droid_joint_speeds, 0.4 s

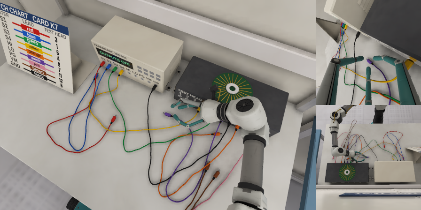R joints 93 48 -94 55 -41 80 -91, 697 -207 55, 0 74 -68, -1 -68 -74, 35, tips 0 -24 199, 21 12 199, -21 12 199. Torso joints 253. Base. Camera 386 -288 724, 40 21 -89, 47 -88 0

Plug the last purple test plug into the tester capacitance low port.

[-0.04, -0.05, -0.01, 0.03, -0.03, 0.02, -0.08, 0.85, 0.000, 0.008, 0.000, -0.010, -0.009, 0.000, 0.012, -0.008, 0.000, 0.000, 0.000, 0.000, 0.000]
